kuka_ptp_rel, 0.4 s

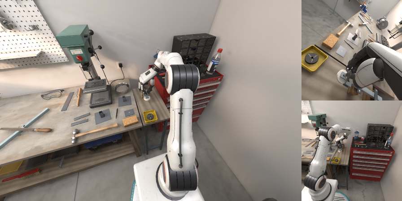R joints 16 31 77 4 102 -146, 634 -31 136, 0 1 -100, -2 100 1, 6, tips 21 52 176, 33 80 178, 9 78 177, -14 60 80, -31 60 72. Torso joints 466. Base. Head -18 45. Camera 19 131 684, 67 -21 -71, -30 -95 0

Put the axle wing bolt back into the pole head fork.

PTP_REL {A1 0.75, A2 0.84, A3 0.06, A4 1.26, A5 0.59, A6 -1.57}
GRIP(0.0)
